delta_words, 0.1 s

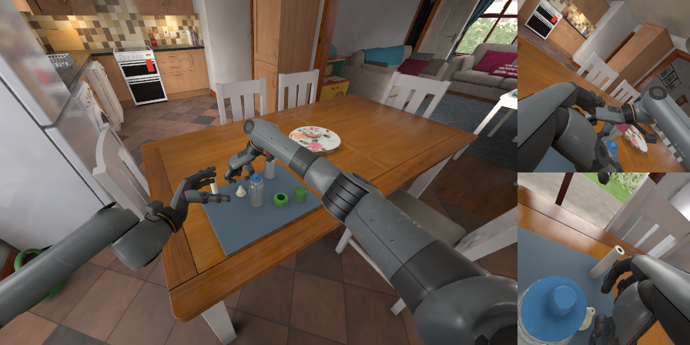R -73 499 544, -1 100 0, -99 -1 -13, 17, tips 18 23 107, 26 70 109, 6 44 75, -13 40 67. L -113 357 374, 87 14 47, 47 0 -88, 96, tips 17 13 122, 29 -106 123, 6 -107 125, -18 -107 121. Base. Head -7 40. Camera 579, 0 64 77, 100 0 0

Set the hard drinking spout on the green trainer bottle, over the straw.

R left 1 down 9 away 1 tipaway 0 close 2t500502501i500497500m500500500r500500500 L right 0 B500500500
